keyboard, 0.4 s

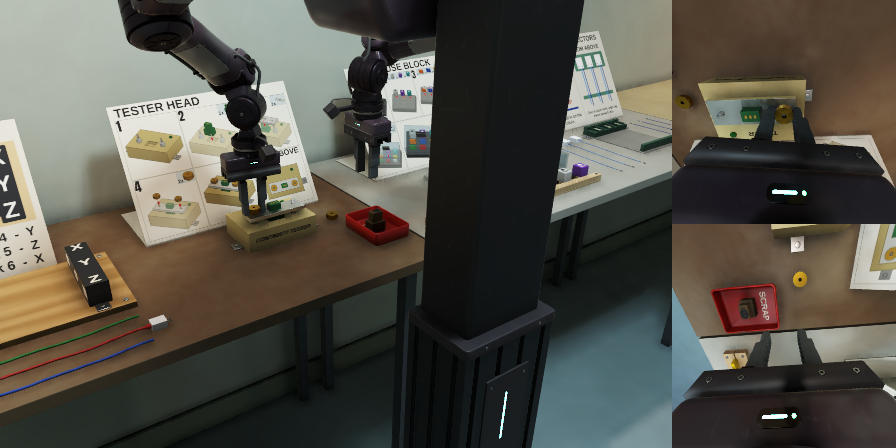R 62 485 1262, 0 100 0, -55 0 84, 38. L -176 523 1149, -1 100 0, -90 -1 -44, 24. Base. Camera 602, -1 44 90, 100 1 0

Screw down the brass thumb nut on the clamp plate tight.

L> s1 e22 x10
